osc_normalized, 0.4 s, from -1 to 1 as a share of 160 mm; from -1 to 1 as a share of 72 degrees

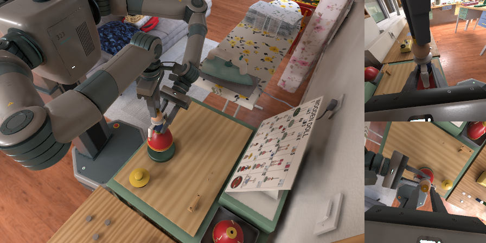R 513 -100 1067, 0 0 -100, 16 -99 0, 33. L 516 -99 955, -15 -86 -49, -99 17 0, 38. Base. Camera 802 -530 1664, -24 56 -80, 92 40 1

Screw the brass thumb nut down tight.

[0.003, 0.002, 0.000, 0.002, 0.002, 0.371, 0.78, 0.000, 0.000, 0.000, 0.000, 0.000, 0.000, 0.55, 0.000, 0.000, 0.000]
